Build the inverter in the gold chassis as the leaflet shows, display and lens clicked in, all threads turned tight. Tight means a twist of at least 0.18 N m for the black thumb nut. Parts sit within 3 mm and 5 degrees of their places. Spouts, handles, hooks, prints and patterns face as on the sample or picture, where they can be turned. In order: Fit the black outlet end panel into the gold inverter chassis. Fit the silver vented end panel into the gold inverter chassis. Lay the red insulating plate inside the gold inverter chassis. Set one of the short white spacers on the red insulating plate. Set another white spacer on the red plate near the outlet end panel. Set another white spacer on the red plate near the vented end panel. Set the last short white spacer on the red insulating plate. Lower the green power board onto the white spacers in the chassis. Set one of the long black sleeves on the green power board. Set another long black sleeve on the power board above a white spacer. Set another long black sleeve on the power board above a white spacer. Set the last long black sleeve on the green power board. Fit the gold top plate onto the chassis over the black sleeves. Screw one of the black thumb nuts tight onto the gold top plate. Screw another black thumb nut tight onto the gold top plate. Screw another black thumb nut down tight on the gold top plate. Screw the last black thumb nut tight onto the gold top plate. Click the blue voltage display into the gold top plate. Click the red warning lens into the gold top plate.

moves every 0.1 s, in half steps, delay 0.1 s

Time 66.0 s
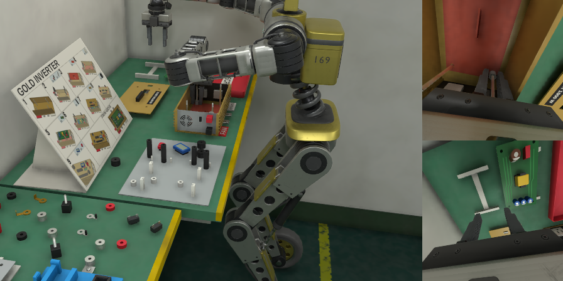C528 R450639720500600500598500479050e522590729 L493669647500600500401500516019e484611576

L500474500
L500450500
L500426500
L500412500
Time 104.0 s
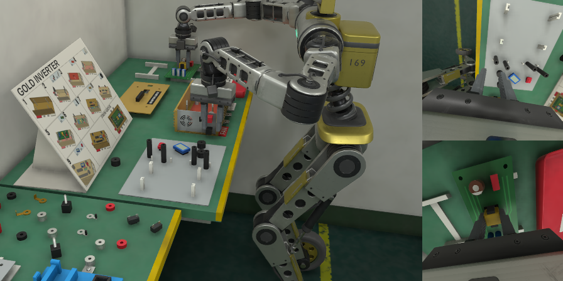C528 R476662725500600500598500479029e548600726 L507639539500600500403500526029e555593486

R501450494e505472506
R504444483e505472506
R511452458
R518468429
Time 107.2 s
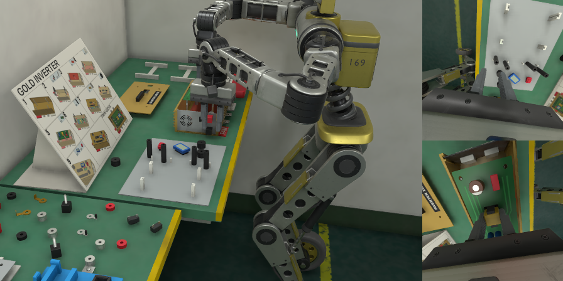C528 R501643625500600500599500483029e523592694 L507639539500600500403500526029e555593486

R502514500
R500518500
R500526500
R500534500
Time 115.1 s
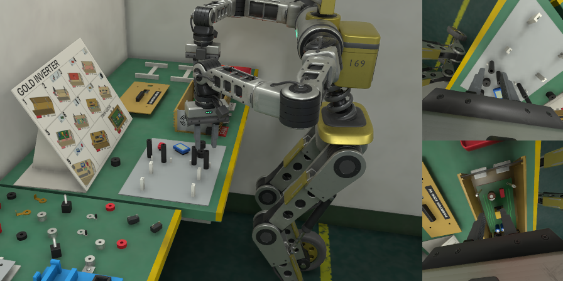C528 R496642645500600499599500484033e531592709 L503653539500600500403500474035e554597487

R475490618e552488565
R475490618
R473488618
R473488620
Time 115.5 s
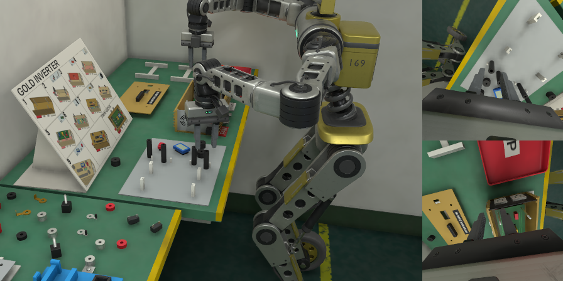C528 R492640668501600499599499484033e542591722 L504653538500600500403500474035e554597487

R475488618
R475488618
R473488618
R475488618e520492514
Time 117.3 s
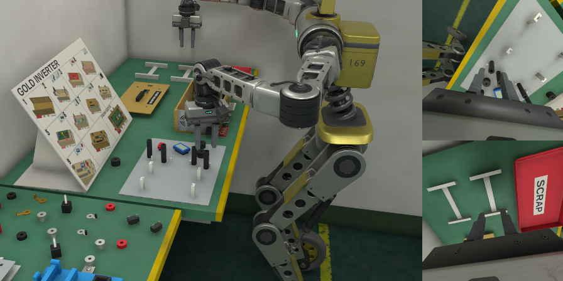C528 R480640720500600499599499484033e551591729 L504653539500600500403500474035e554596487

L502530502
L502536502
L502532500
L500520500
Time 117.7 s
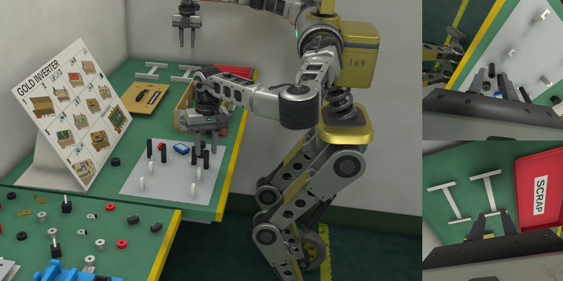C528 R480640720500600499599499484033e551591729 L504661539500600500403500474035e553598487

hold
L500500500
L500500500500498500465
hold
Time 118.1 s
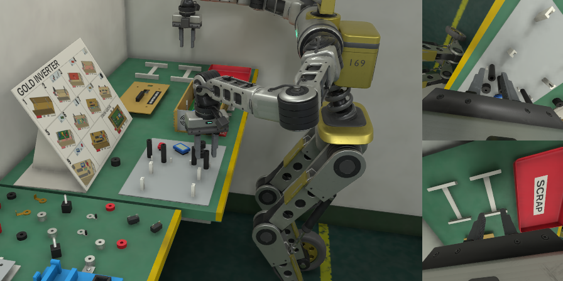C528 R480639720500600499599499484033e551591729 L504661539500600500403500474032e553598487

L500500500
hold
hold
hold
L500482500
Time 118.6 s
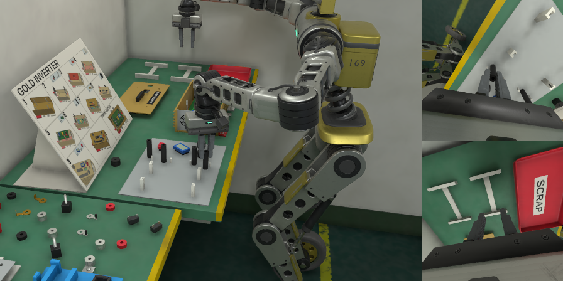C528 R480639720500600499599499484033e551591729 L504661539500600500404500474013e553598487

L500464500
L500444502
L499434508500494500500
L497446527500480500500
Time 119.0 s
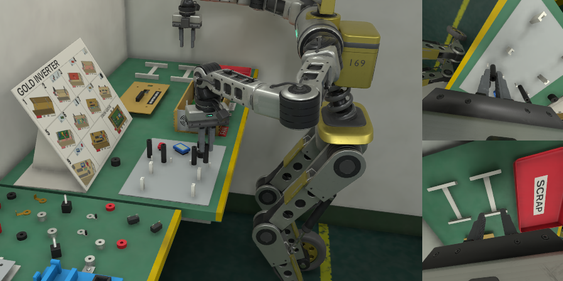C528 R480639720500600499599499484033e551591729 L504652539500600500404500473013e553596487

L496466551500466500500
L493480575500448500500e435504532
L489484594500432500500e419506546
L488484602502426500500e414506556
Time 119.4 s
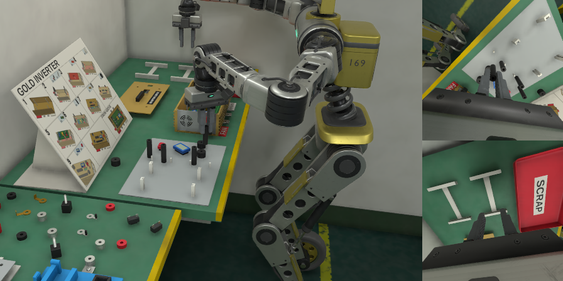C528 R480639720500600500599500484033e551590729 L502645552500600500417499445013e540597494

L490484604502424500500
L490484604500424500500
L488484604500424500500
L488486604502424500500
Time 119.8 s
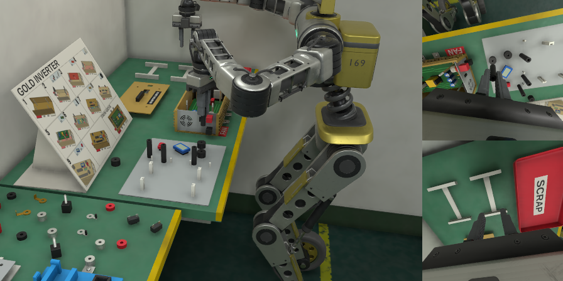C528 R480639720500600500599499484033e551591729 L500641574500600499459499409013e522598510

L490486604502424500500
L490484604500424502500
L490484604500424502500e456486594
L490486604502424500500e465474595
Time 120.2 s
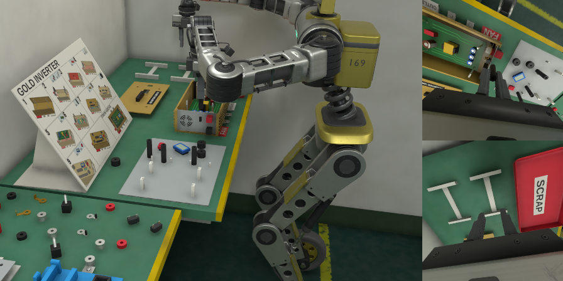C528 R480639720500600500599499484033e552591729 L498638597500600499515499401013e510597531

R500500500 L490486602502424500500e472462592
L488486602500424500500e483466597
L488484604500424500500
L490486604502424502500
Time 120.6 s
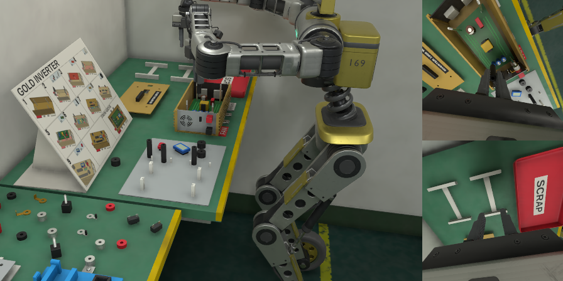C528 R480639720500600500599499484033e551591729 L495635620501600499566499425013e505590553

L490486602502426502500
L489486594500430502500
L491490582500440502500
L494504555502458502500
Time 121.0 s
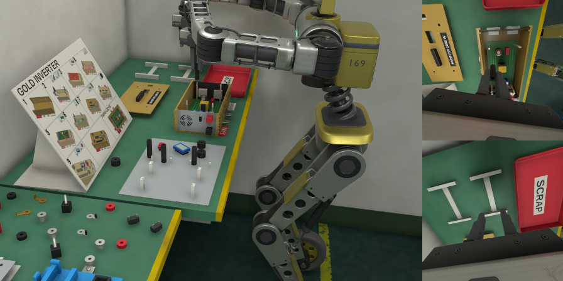C528 R480639720500600500599499484033e551591729 L493632641500600499595500469013e507588574

L495518531502476500500
L497530512
L498534502
L500524498
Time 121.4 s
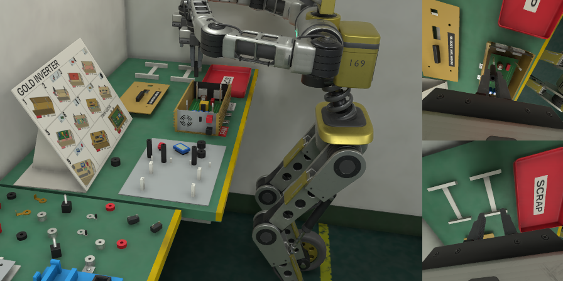C528 R480639720500600499599499484033e551591729 L492636647500600500599500484013e508591578

L500510498
hold
hold
L500500500
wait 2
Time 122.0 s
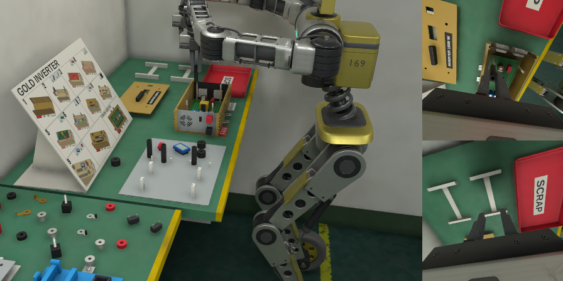C528 R480639720500600499599499484033e551591729 L492638647500600500599500484013e508591577

L502502500
L504506500
L504512500
L502518500
L500526500e500504496
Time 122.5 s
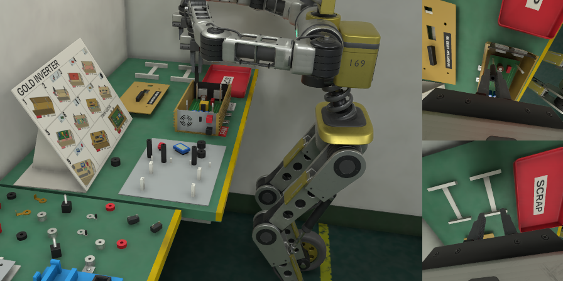C528 R481639720500600500599500484033e551591729 L493639647500600500599501484013e508592577

L500534500e500508498
L500536500e500518500
Le500520500
hold
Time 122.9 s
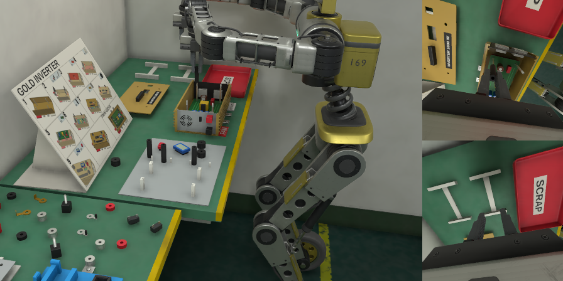C528 R481639719500600500599500484033e551591729 L493639647499600501599501484013e508591577

hold
L500526500
L500514500
L500502500
L500492500
hold
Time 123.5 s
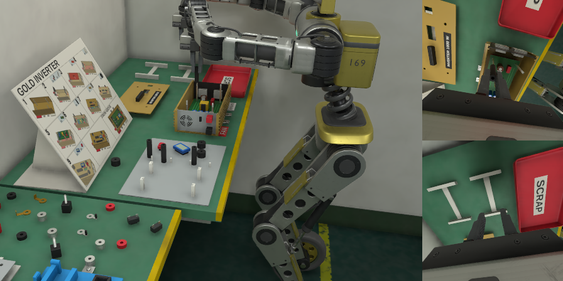C528 R480640720501600499599499484033e551591729 L493639647500600500599500484013e508591577

hold
hold
hold
hold
L502504500
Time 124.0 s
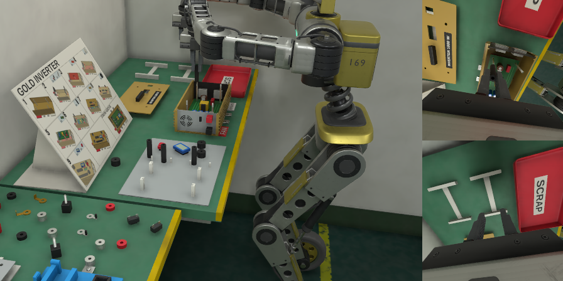C528 R480639720500600499599499484033e551591729 L493638647500600500599500484013e508591577

L502508500
L500512500
L500512500
L500508500
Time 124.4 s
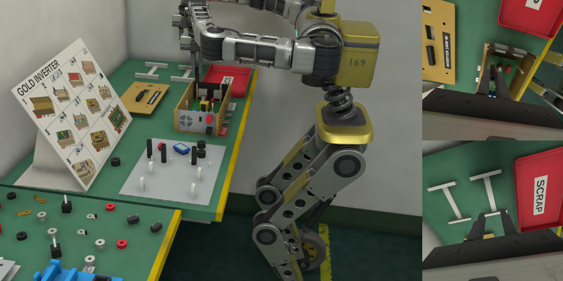C528 R480639720500600499599499484033e551591729 L493640647500600500599500484013e508592577

hold
hold
L500506500
L500512500
L500516500
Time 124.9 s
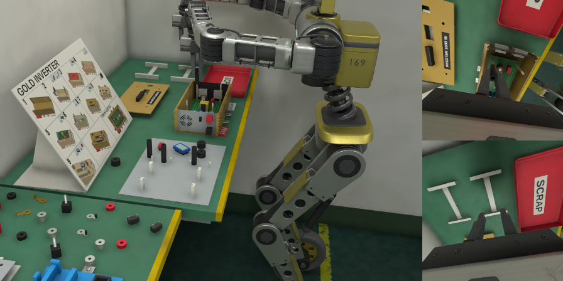C528 R480639720500600499599499484033e551591729 L493641647500600500599500484013e508593577

L500514500
L500508500
hold
L500510500500498500500
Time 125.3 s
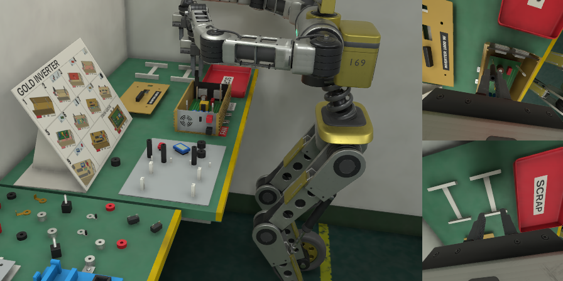C528 R481639720500600500599500484033e551591729 L493643647500600500599500484013e508593577

hold
L500510500500500500500
hold
L500508500
L502508500
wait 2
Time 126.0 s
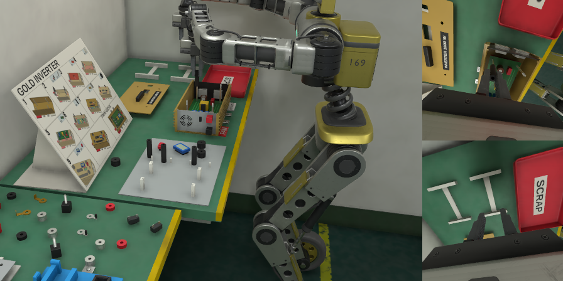C528 R481639720500600500599499484033e551591729 L493643647499600500599501484013e508593576

L504504502
L504502502
L504504502
L502506500
hold
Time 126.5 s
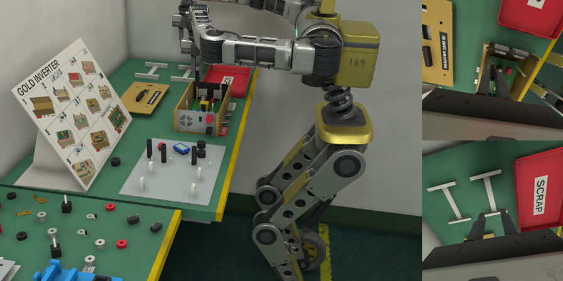C528 R480639720500600499599499484033e551591729 L494643647500600500599501484013e508594577

hold
hold
L502518500
L500536500
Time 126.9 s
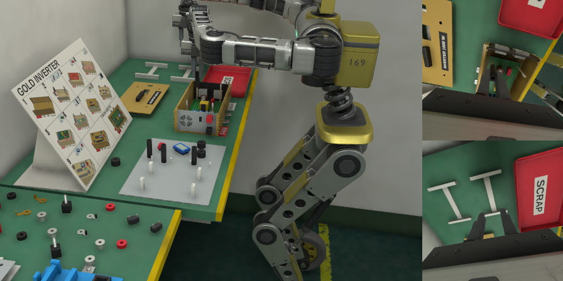C528 R480639720500600499599499484033e551591729 L494644647499600500599501484013e508595576

L498552500
L498556500
L498544500e502516498
L500526500
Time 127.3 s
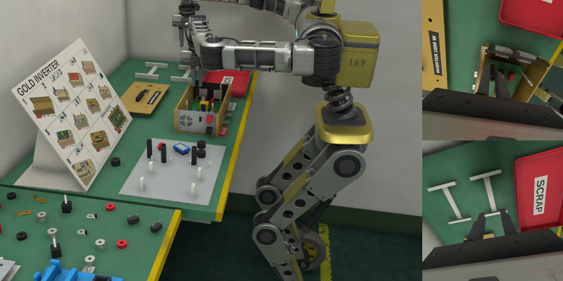C528 R480639720500600499599499484033e551591729 L493655647500600500599500484013e508600577

L500510500
hold
hold
L500502500500500500510
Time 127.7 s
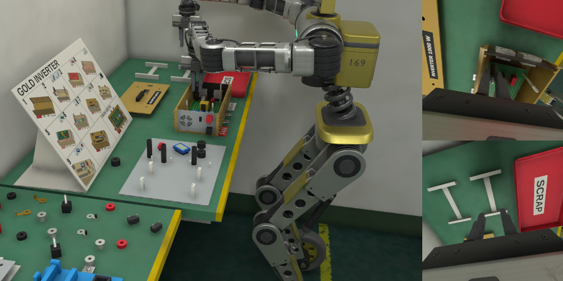C528 R480639720500600499599499484033e551591729 L493657647500600500599500484013e508600577

hold
hold
hold
L500492500
L500476500
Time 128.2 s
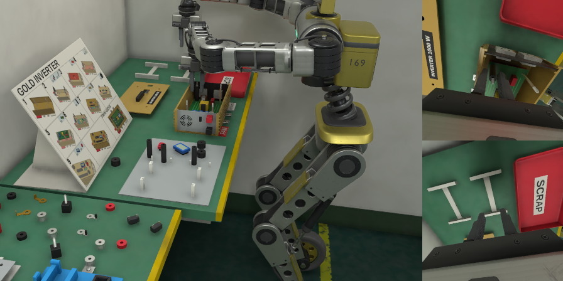C528 R480639720500600499599499484033e551591729 L493657647500600500599500484023e508600577

L500454500
L500434500
L497436490500504500512
L495458476500510500500
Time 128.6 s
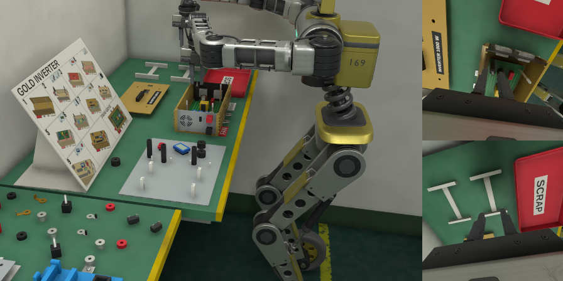C528 R480639720500600499599499484033e551591729 L493646647500600500599500484023e508595576

L490482451500522500500
L485496421500534500500e485496425
L480504398500544500500e489502403
L477508386500550500500e496502392
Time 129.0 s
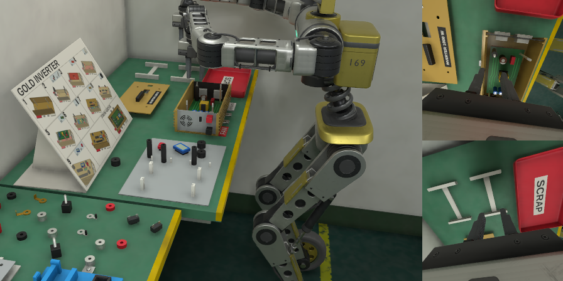C528 R480640720501600499599499484033e551591729 L491642634499600501594501465035e505594560

L476508382500554500500
L476508380498554500500
L478508380498554498500
L478508380498554498500
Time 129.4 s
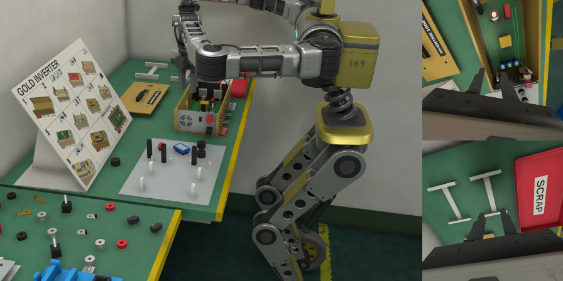C528 R480639720500600499599499484033e551591729 L486644608499600501572501431035e508595536

L476508380500554500500
L476508380500554500500e542500411
L476508380498554500500e547492416
L476508380498554500500
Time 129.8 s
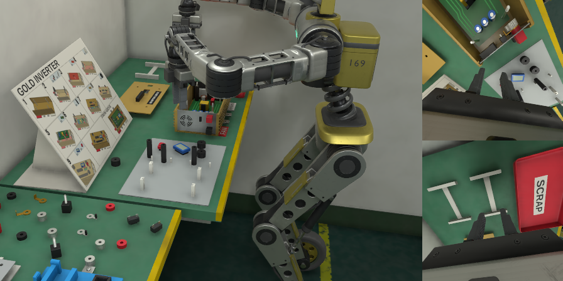C528 R480639720500600499599500484033e551590729 L481645582500600501539501408035e517595516

L476508380498554500500
L476508382500554500500
L480510396500548500500
L484512417498538500500
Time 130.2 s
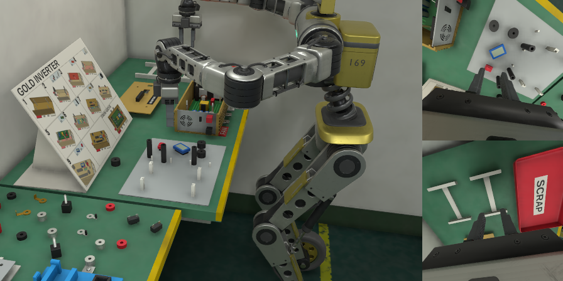C528 R480639720500600499599499484033e551591729 L476647556500600501501501400035e528596503

L490518447498524500500
L493526473500512500500
L497524490500506500500
L500514498
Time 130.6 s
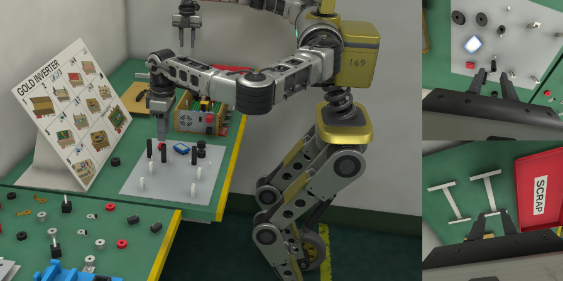C528 R480639720500600499599499484033e551591729 L474652545500600501485501401035e530597501

L500504500
L500502500
hold
hold
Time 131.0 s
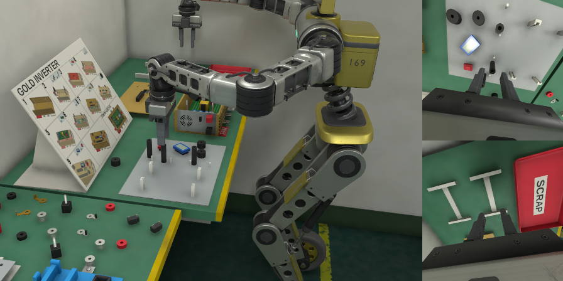C528 R480639720500600499599499484033e551591729 L474653545500600501484501401035e531597501

hold
L500514500
L498530500
L498536500
L500532500
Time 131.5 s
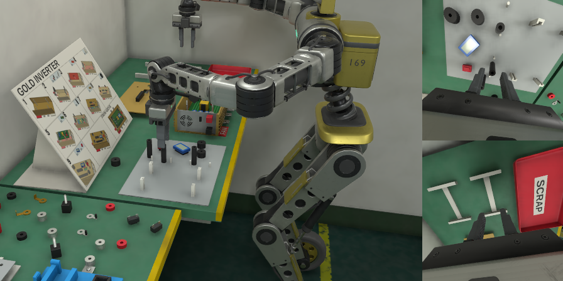C528 R480639720500600499599499484033e551591729 L473657545500600500484500401035e530599501

L502520500e500500500
hold
hold
hold
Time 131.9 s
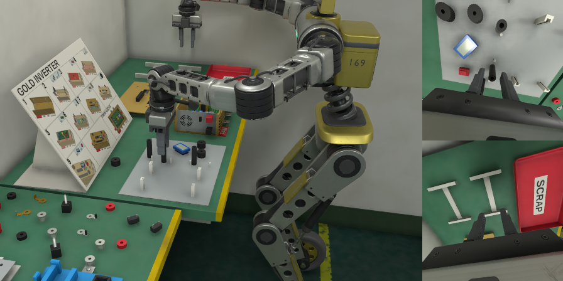C528 R480639720500600499599499484033e551591729 L474661545500600500484500401035e530599501

L500500500500500500465
hold
hold
hold
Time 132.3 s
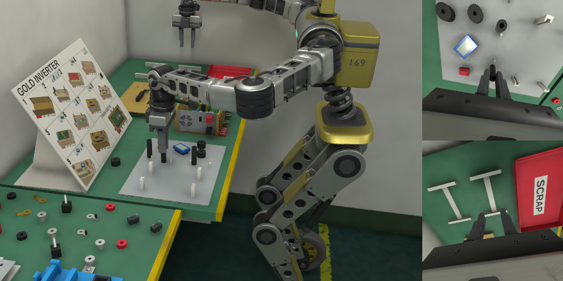C528 R480639720500600499599499484033e551591729 L474661545500600500484500401014e530599501

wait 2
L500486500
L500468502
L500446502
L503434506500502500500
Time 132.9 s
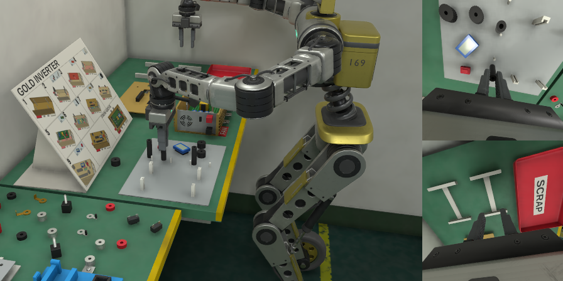C528 R480639720500600499599499484033e551591729 L474656546500600501484500401014e530597501

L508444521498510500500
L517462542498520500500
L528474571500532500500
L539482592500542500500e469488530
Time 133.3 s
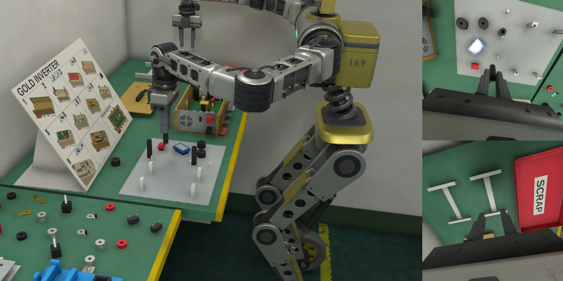C528 R480639720500600499599499484033e551591729 L476645552499600500474500403015e528595503

L542484604500548500500
L545482608500550498500
L545482610502550498500
L545482610502550500500
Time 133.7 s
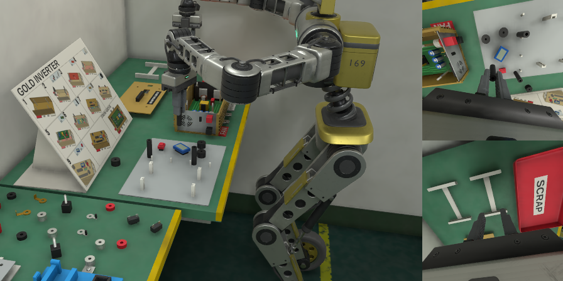C528 R480639720500600500599499484033e551591729 L486641575500600499441499419014e519593514

L545482610500550500500
L545482610500550500500
L545482610500550500500e462486591
L545482610502550500500e468482594
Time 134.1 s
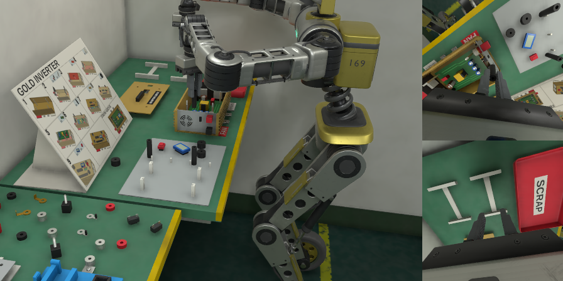C528 R480639720500600500599499484033e551591729 L495637599500600500415500447014e509591532

L545484610502550500500
L545484608500550500500
L545482610500550500500
L545482608502548500500
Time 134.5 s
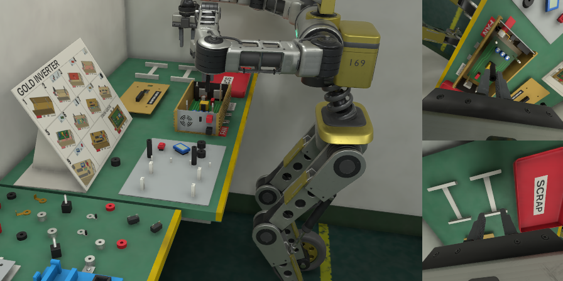C528 R480639720500600500599499484033e551591729 L505634623500600499402500483014e505588555

L541486594502542500500
L533490575500536500500
L520504548500524500500
L509520525502512500500
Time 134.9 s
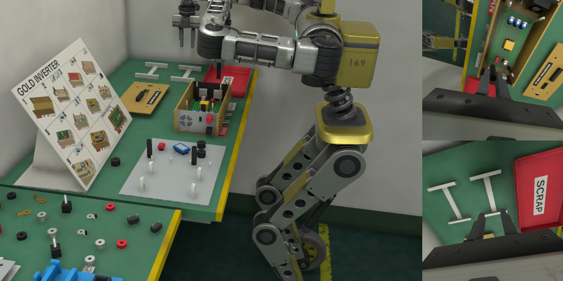C528 R480639720500600500599499484033e551591729 L513631642500600499401500513014e507587572

L503532510
L500532502e500508500
Re498496500 L500522500e500500498
Le500502498
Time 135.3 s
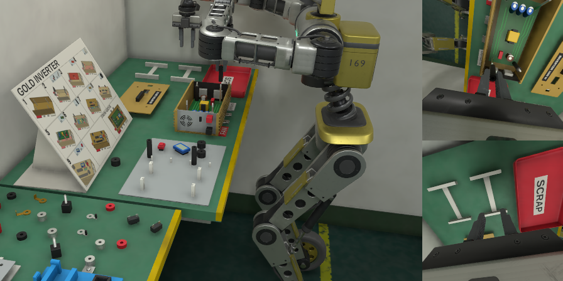C528 R481640720501600500599499484033e551591729 L514637644500600500401500516014e507589572

L500502500
hold
hold
hold
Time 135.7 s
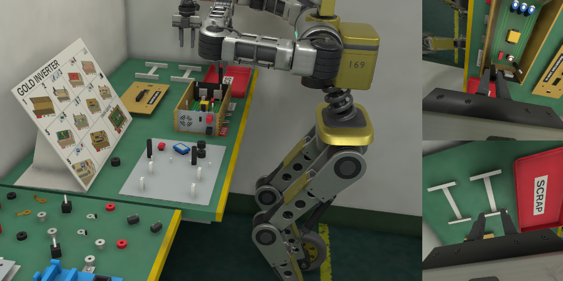C528 R480639720500600499599499484033e551591729 L514638644500600500401500516014e507590572

hold
L502502500
L502506500
L502512500
L500518500
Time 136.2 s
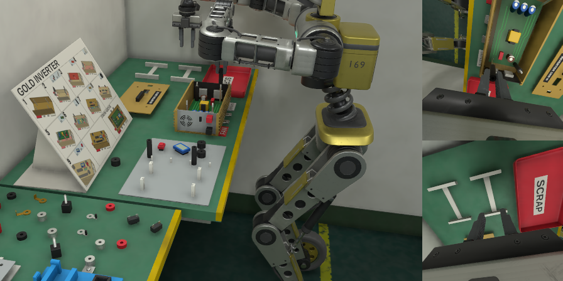C528 R480639720500600499599499484033e551591729 L514639644500600500401500516014e507590572

L500522500
L500522500500500502500
hold
L500504500
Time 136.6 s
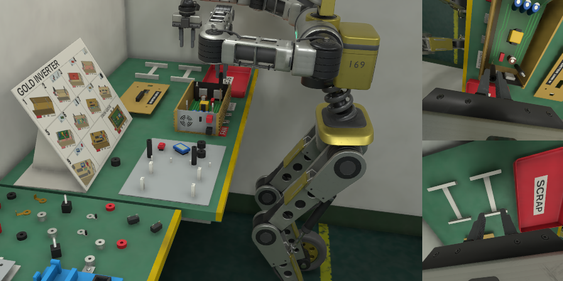C528 R480639720500600499599499484033e551591729 L514643644499600500401499516014e507592572

hold
hold
L500516500
L500536500
L500550500
